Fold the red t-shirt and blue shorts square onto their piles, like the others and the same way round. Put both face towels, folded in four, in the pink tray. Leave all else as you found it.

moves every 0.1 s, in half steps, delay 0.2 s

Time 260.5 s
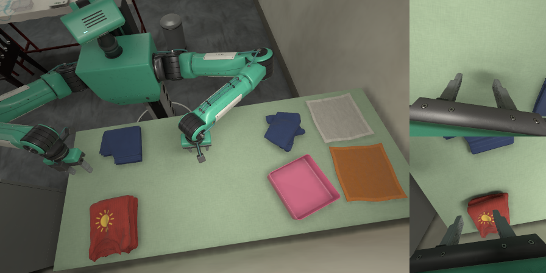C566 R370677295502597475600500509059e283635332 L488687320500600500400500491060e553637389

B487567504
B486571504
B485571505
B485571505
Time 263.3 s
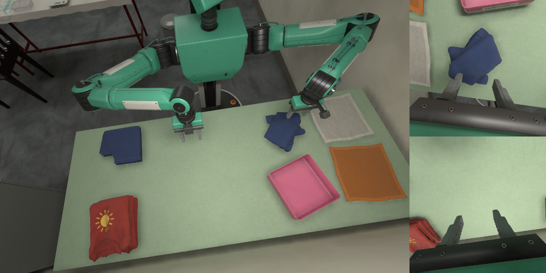C566 R475677327503597475599500514059e383635359 L592688357499600501401499486060e651637428

B469484502
B482491501
hold
hold
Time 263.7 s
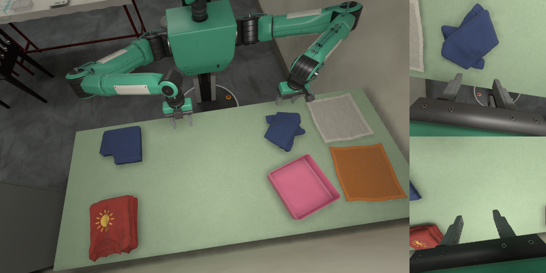C566 R465676342504597474599500514059e374635372 L582686373500600500401500486060e642637443

hold
hold
hold
hold
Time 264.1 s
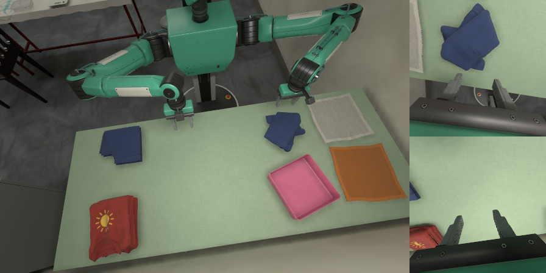C566 R467677341503597475599500514059e374636372 L583687372500600500401500486060e641637444

hold
L502506504498494503500
L506512512494488508497
L511520520491480513500
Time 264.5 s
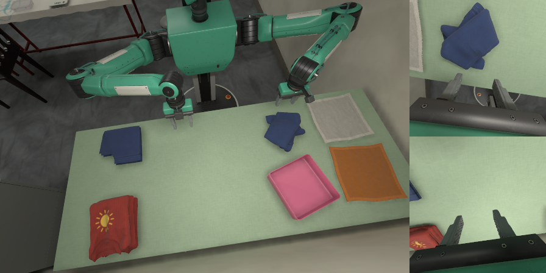C566 R466677341504597475599500514059e373636373 L583687372499600500401499485060e641637444

L514528522489476516500
L514532522487472518500
R499498502 L515532520486472517500
L517530521486472517500
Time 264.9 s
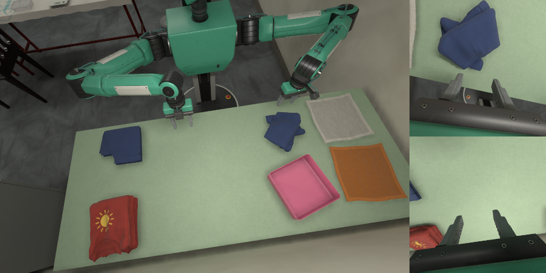C566 R466676341504597475599500514059e373636373 L585692376490599492405488471057e645644453

L516530523487472518497
L516530523487472518500
L517530521487472518497
L517530521487472518500
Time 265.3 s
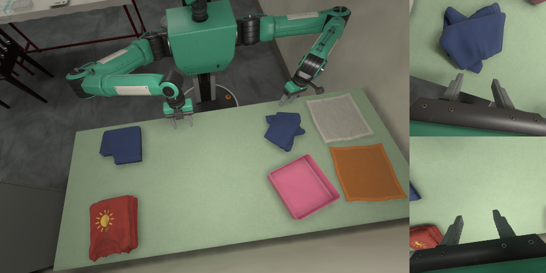C566 R466676341504597475599500514059e373635373 L589699380480596480415473454054e648655467

L517530521487472518500
L518530520486472517500
L518530520486472517497
L518528523487472518500e478554570
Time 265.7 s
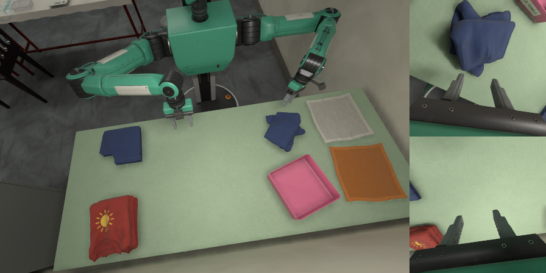C566 R466676341504597475599500514059e373635373 L593706384474590466431458441053e648666483

L518528523487472518500
L518528520487474518500
L518528520489474516500
L515522518491478513500
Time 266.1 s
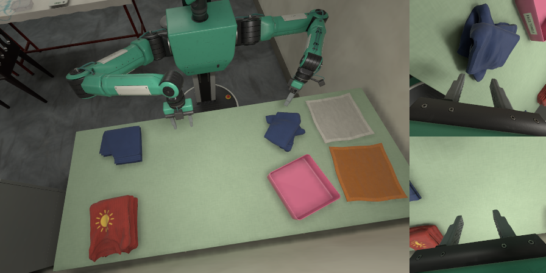C566 R466676341504597475599500514059e373636373 L597713389471583452450444434050e643678500

L510516514491484509497
L504508508495492504500
hold
hold
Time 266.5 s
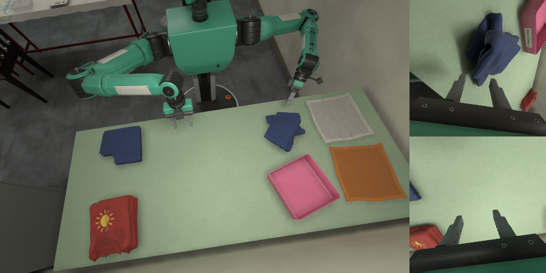C566 R466676341504597475599500514059e373636373 L600718392471577443465436432047e637685512

L499498502500500500500
hold
hold
hold
L496504495
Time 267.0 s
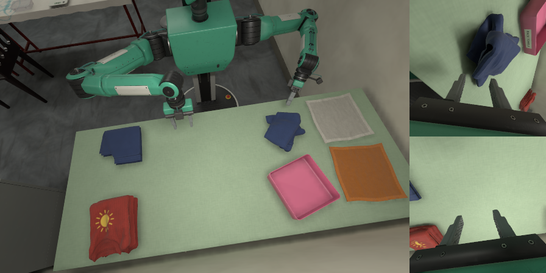C566 R466676341504597475599500514059e374636373 L600718392471577443465436432047e637685513

L492514490
L488524482
L486530478
L484532474e523464460
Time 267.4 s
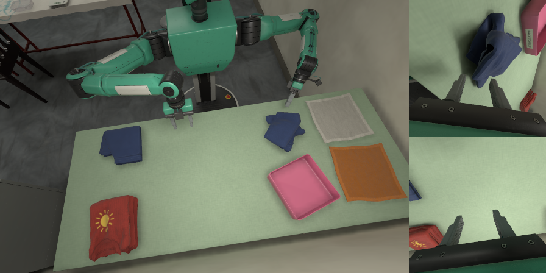C566 R466676341504597475599500514059e374636373 L599720390471577443465436432047e638684512

L484532477e523456457
L487526481e518466464
L489518488500500500493e512478472
L493504493e508484479
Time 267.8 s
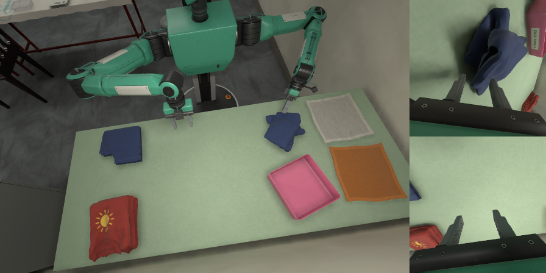C566 R466676341504597475599500514059e374636373 L596727385471577443465436432047e642677504

L495496494500500500491
L495490494
L495492494500500500491
L495492494
